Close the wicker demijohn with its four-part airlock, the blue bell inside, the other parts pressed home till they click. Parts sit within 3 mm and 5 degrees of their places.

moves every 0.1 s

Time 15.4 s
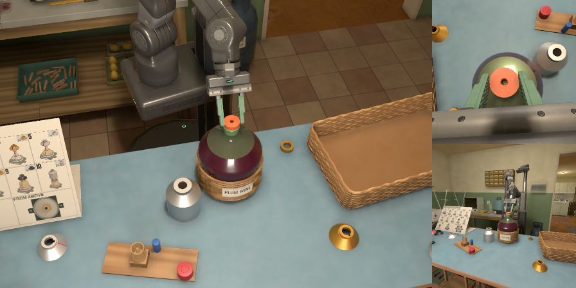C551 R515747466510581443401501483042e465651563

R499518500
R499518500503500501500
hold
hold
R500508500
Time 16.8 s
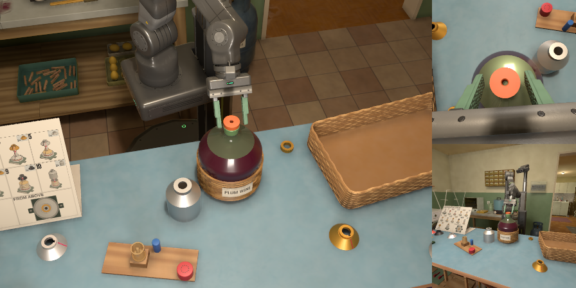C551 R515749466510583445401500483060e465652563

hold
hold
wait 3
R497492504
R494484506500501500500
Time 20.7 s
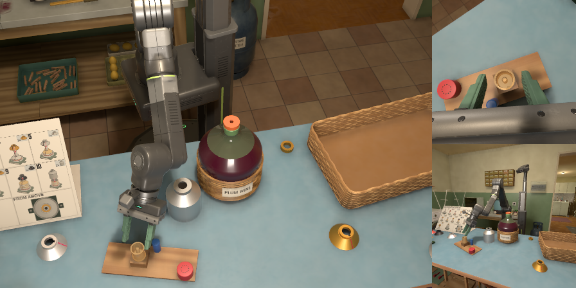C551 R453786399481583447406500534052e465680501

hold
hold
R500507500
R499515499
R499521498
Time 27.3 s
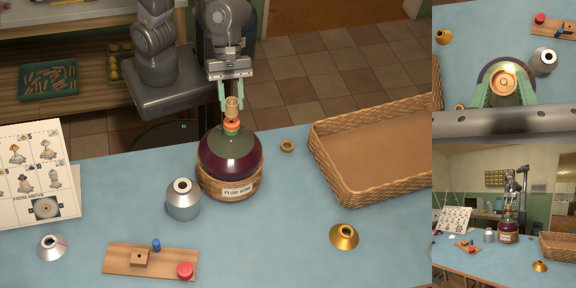C551 R515734466509583445401500483034e460651569

R501511500
R498512501
R498511500
R498510500
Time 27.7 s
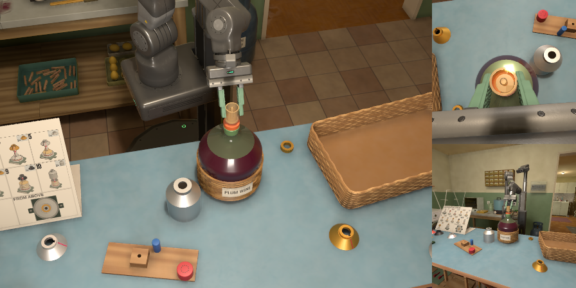C551 R515740466509583445401500483034e462651567

R499509501
hold
R499501501
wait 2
R499505500
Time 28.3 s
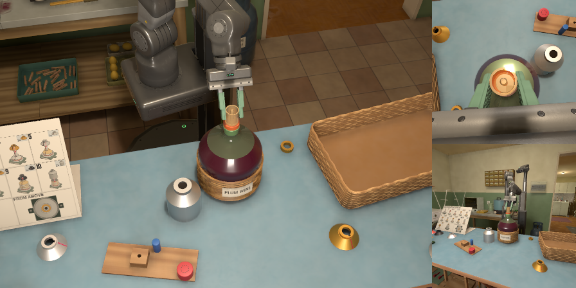C551 R515742466509583445401500483034e463651566

R499509500
R499511501
R499513500
hold
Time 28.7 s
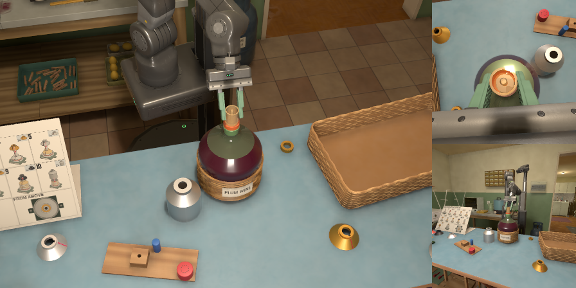C551 R515742466510582444401500483034e463651565

R499513500502500500500
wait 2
R499508500
R499503500
R499501500
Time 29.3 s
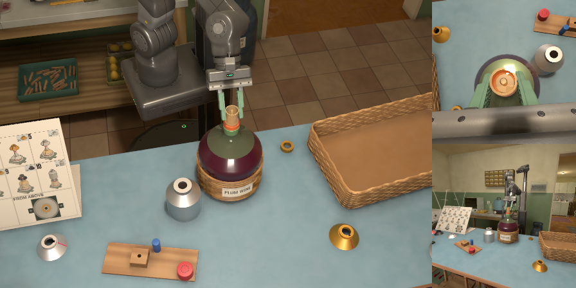C551 R515742466510582444401500483034e463651566

R499499500
hold
hold
R499499500501500500518
R499500500
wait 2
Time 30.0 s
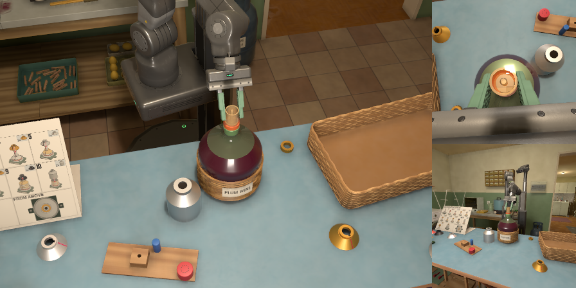C551 R515742466510583444401500483046e463651566

R499500501
hold
hold
hold
R498491504
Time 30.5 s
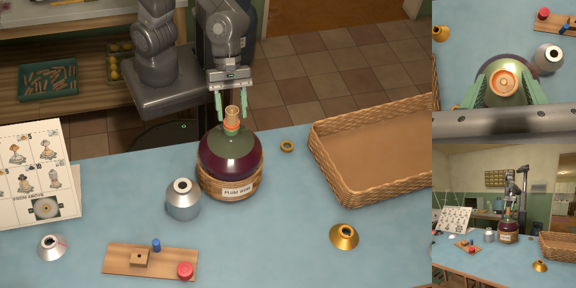C551 R515742466510583445401500483052e463651566

R497482508
R494475511
R491472509500501500500
R485478498500503500500
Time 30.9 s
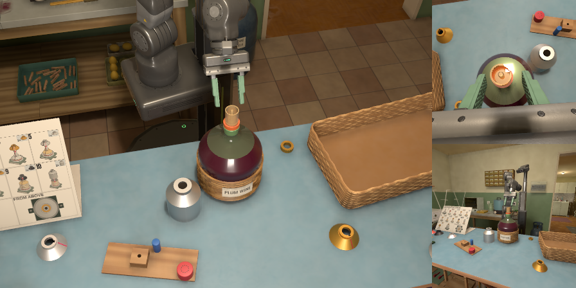C551 R512731470509583445401500484052e457650571

R479488485500506500500
R473499472500509500500
R469508463500510500496
R468515458500511500500
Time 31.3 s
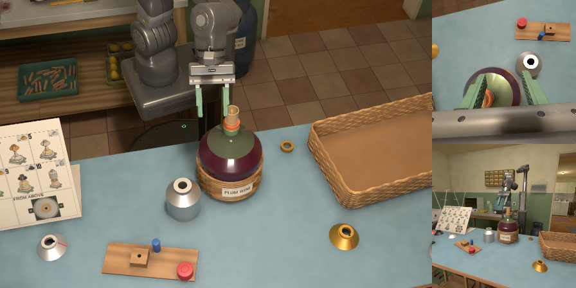C551 R500732457502583445400500497052e459651567

R468518458500511500491
R469520458500511500500
R469521459499511500495
R470524460499510501500
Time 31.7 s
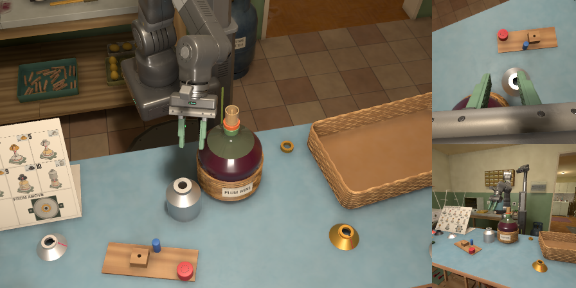C551 R487741438493583445401500513038e466653552

R471526461499509501500
R472529462500508500500
R473532464500508500500
R475535467499508500500
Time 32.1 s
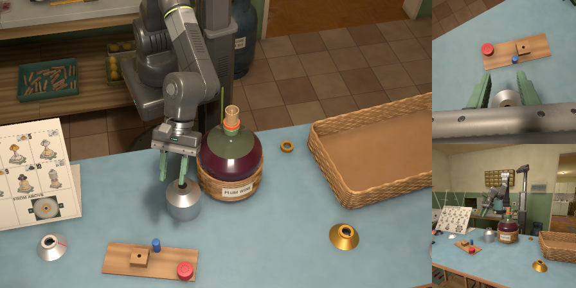C551 R475754422486584447403500525038e469660534

R477538469499507500500
R479542473500506500500
R482545476500505500500
R485546481499504500500
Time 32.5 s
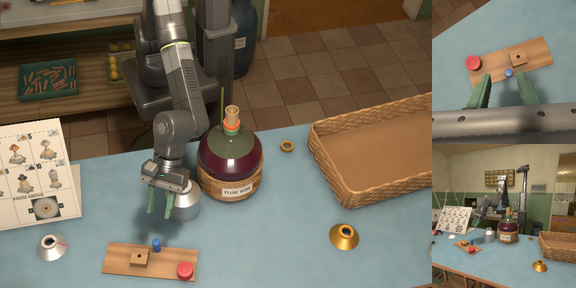C551 R467773410482584449406500534038e470669516

R488545485499503500500
R491540490500502500500
R495533494500502500500
R497524497
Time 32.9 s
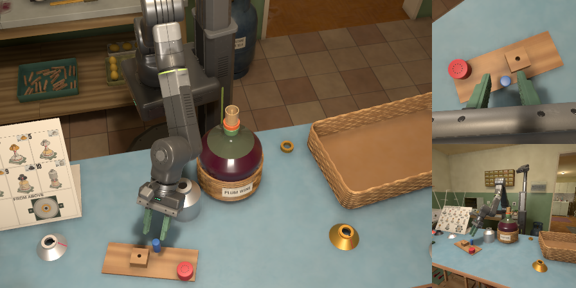C551 R464790406480584449407500537038e471679504

R498516499
R499507501
R500501501
hold
hold
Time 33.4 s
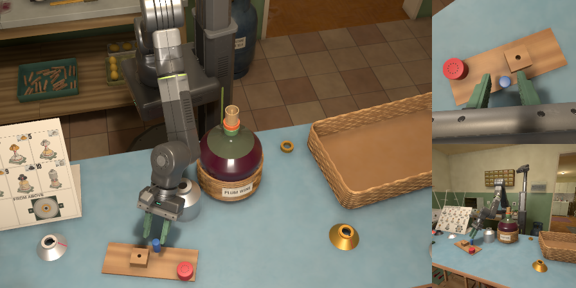C551 R463793406480584449407500537038e471681502

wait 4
R500507501
R500514501
R499516500
R499512500
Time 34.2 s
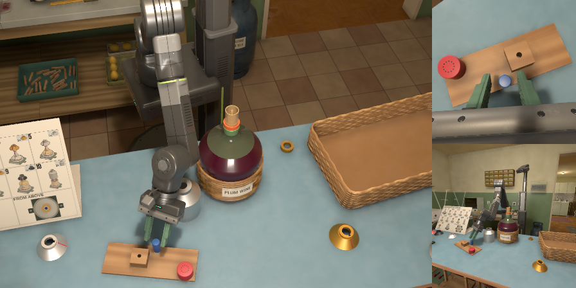C551 R464798405480584449407500537038e471683499

R499506500
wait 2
R500499501
R500499501500500500462
hold
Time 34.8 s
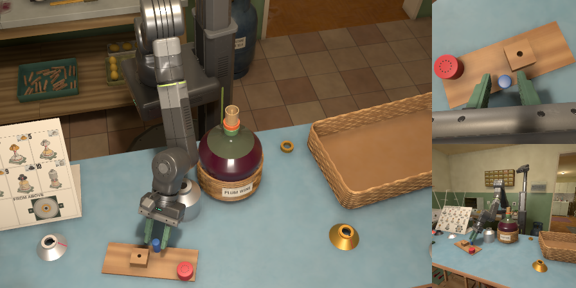C551 R463799405480584449407500537038e471684498

hold
hold
hold
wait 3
R500491501
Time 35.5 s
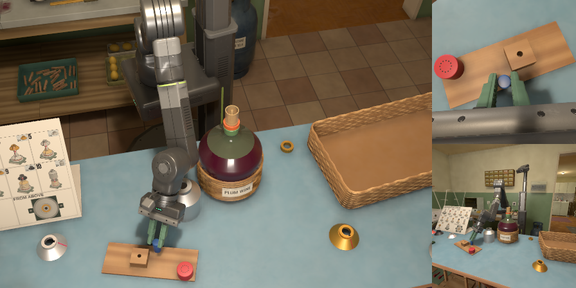C551 R463799405480584449407500537019e471684498

R500480501
R500467502
R500458504500499500500
R501451508500498500500
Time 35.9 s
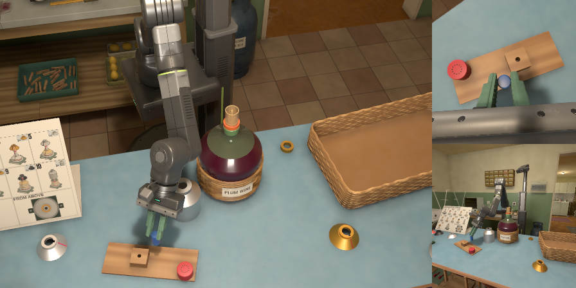C551 R464787406480584449407500536019e470678505

R502448511500498500500
R502448516500498500500
R502450520500497500500
R504452525500497500500
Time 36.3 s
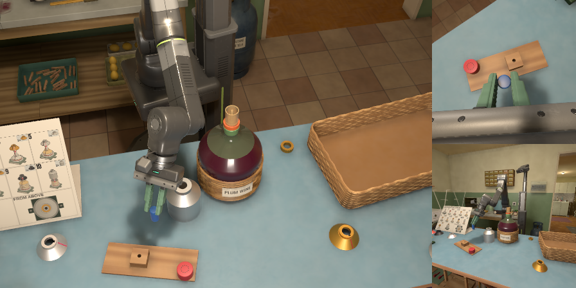C551 R465765412482583448405500533019e468666520

R505454529500497500500
R505458534500496500500
R505461538500496500500
R506465541501496500500
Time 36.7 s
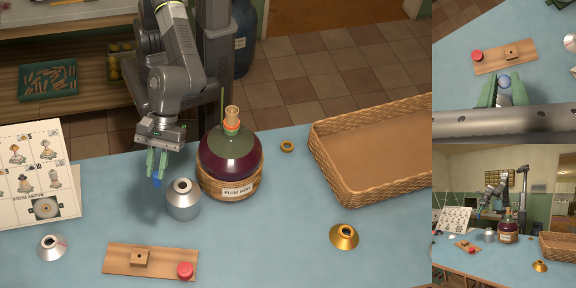C551 R467748424485583447404500528019e465657540

R507469543501495500500
R509472545500495500500
R511473546500494500500
R515475546501493500500
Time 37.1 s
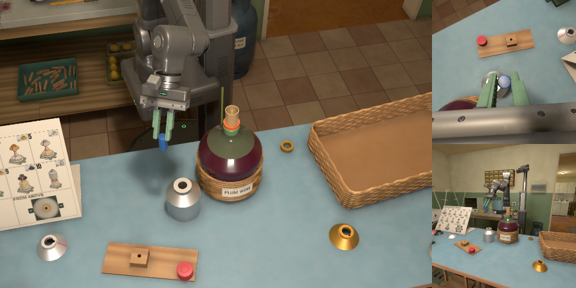C551 R471733446489583446402500519019e459651561

R519477545501491500500
R526480542500490500500
R531482540500488499500
R537485535501487499500
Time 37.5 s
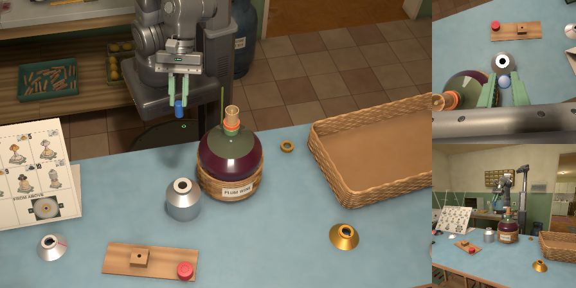C551 R482724464497583445400500505019e451650579

R540489529501487500500
R538494520500488500500
R533498513500490499500
R524500508501493499500
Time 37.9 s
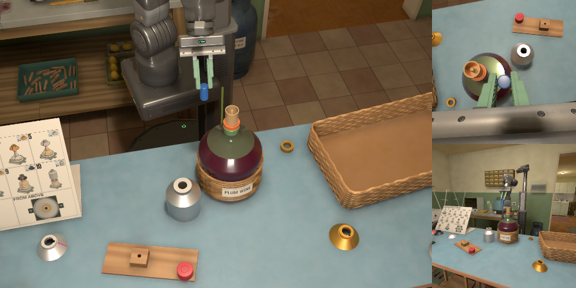C551 R498721474507583445401500487019e447651582

R515500504501495500500
R507500502
hold
hold
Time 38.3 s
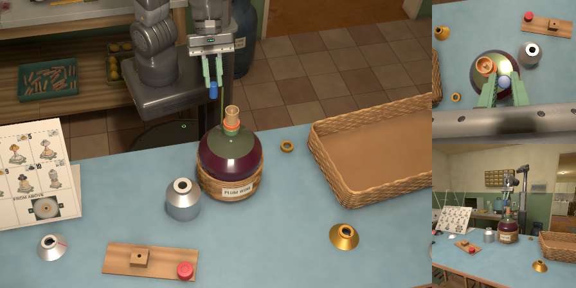C551 R503721475509584446401500483019e448651581

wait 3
R499500500
hold
hold
R505500495
R513500490
R521501486
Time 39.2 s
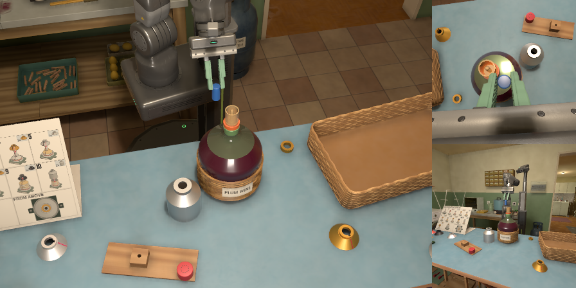C551 R505721473509584446401500483019e450650578

R524502484
R520505486
R513507491
R505509496499500499500
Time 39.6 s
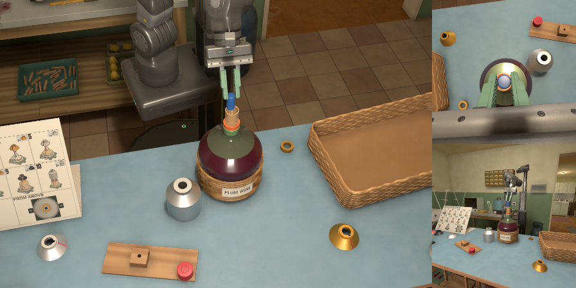C551 R514724467509584446401500483019e457651571

R501511500
R499512501
R499512501
R498511501
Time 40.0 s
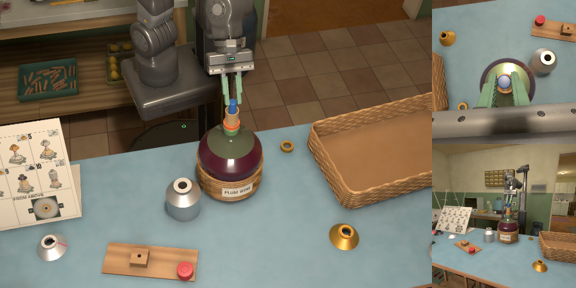C551 R515729467509584446401500483019e459651569

R498510501
R498509500
R499508500
R499505501
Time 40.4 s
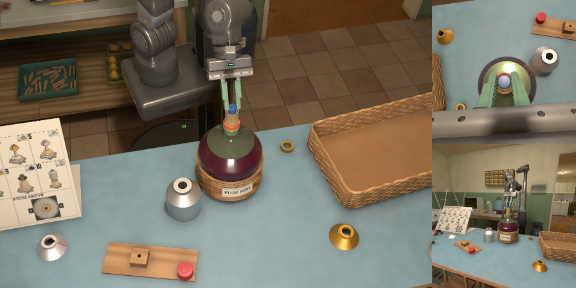C551 R515733466509584446401500483019e460651568

hold
hold
hold
R499500500500500500518
hold
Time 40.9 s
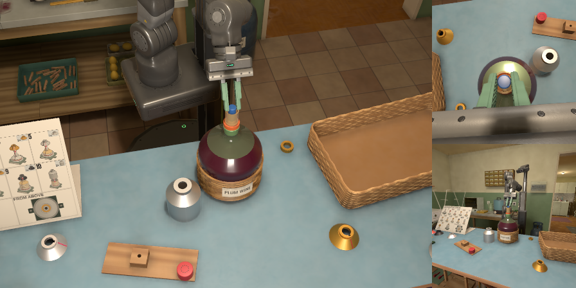C551 R515734467509583446401500483019e460651568

hold
hold
hold
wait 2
R497492504
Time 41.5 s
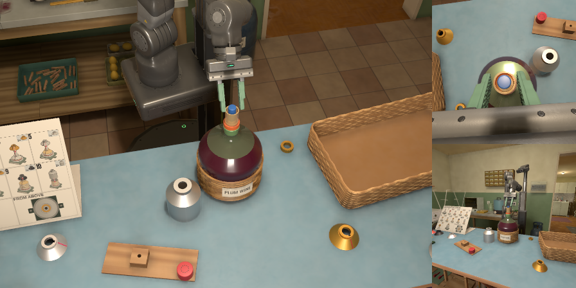C551 R515734467509583446401500483037e460651568

R496484505
R492483500500501500500
R489488491500503500500
R487498479500505500500
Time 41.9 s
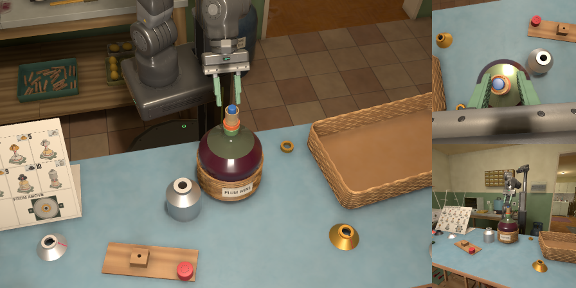C551 R512728466508583445401500485037e458651570

R485508469500505500503
R483517461500506500500
R483522457499506500510
R483525456499506500500
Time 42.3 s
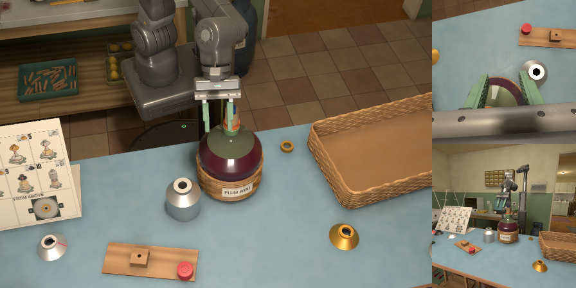C551 R505736447503583445400500495047e465652559

R483525456499505500510
R483526457499504500500
R484527458499504500504
R484528459499504500500
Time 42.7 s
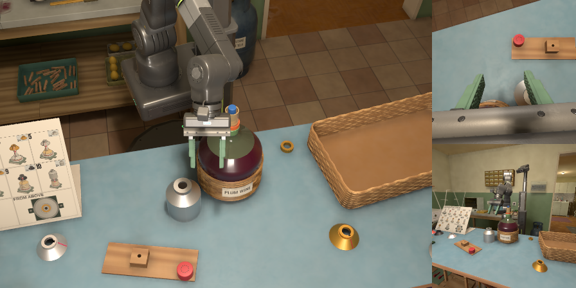C551 R498748428499583445400500501059e472657541

R485530460499504500500
R485532461499503500500
R485533462499503500500
R486534463
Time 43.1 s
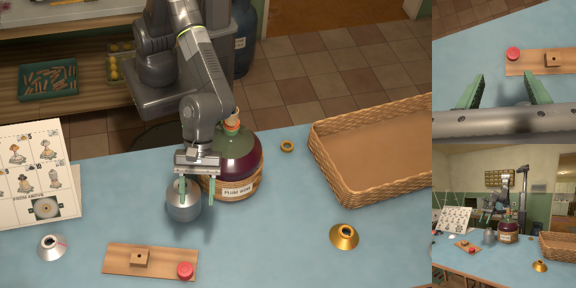C551 R491762411497583444400500506059e476666524

R487536465499502500500
R487539468498502500500
R488541470499502500500
R490541474499501500500
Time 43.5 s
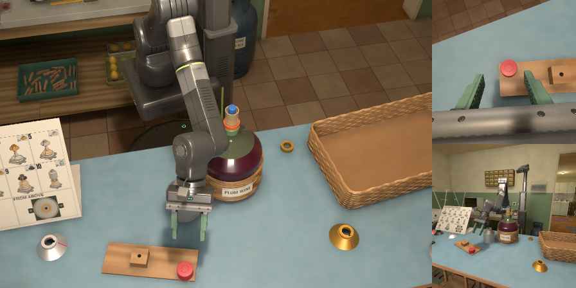C551 R486780397495582444400500509059e478678507

R491540478499501500500
R493535484
R495530488499501500500
R496521493
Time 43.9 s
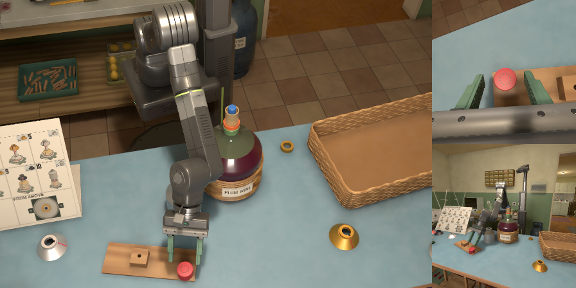C551 R484793390494582443401500510059e479689496

R498514496
R499506499
hold
hold
hold
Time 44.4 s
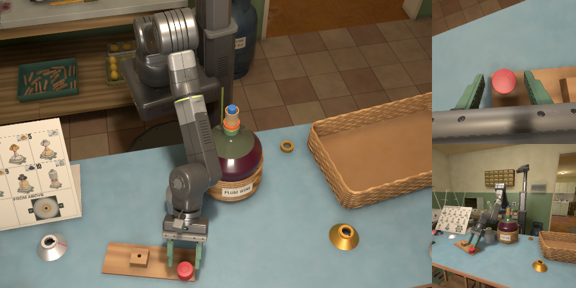C551 R483797389494582443401500510059e479692494

hold
R500499501
hold
R500499501
R500499501
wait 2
R500505500
R500511500
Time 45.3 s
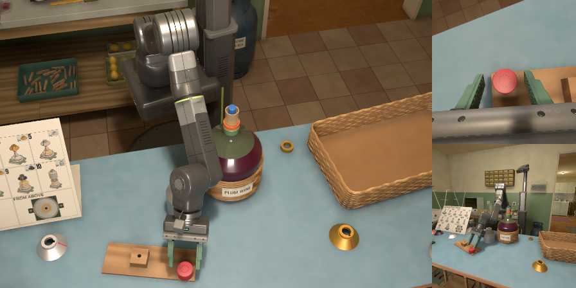C551 R484798389494582443401500510059e479692493

R499516499
R499516498
R500513499
R500509500
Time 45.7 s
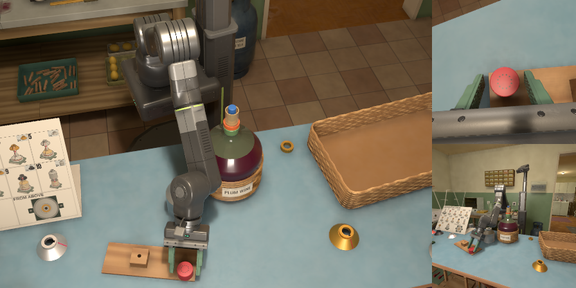C551 R484805388494582443401500510059e479697490

hold
hold
hold
R500500501500500500460
R500500501500500500460
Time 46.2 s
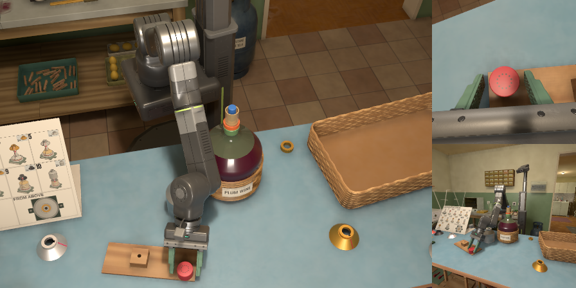C551 R484806388494582443401500510059e479697490

R500499500500500500460
R499499500
hold
R499499501500500500460
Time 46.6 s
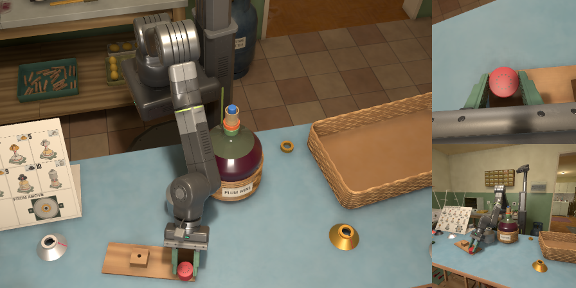C551 R484806388494582443401500510042e479697490

R500499501500500500490
R500499501500500500490
R500500501500500500490
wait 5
R499490501
R499480501
